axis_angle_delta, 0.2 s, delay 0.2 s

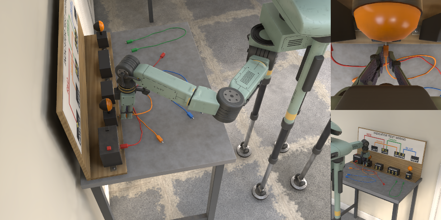R 807 102 894, 15 0 -99, 1 -100 0, 12. Base. Camera 763 974 1963, -8 -62 -78, -98 17 -3

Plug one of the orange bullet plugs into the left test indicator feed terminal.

position: 1.6 0.0 0.1; rotation: -0.08 -1.00 0.01 0.5; gripper: 0.0
base: 0.0 0.0 0.0
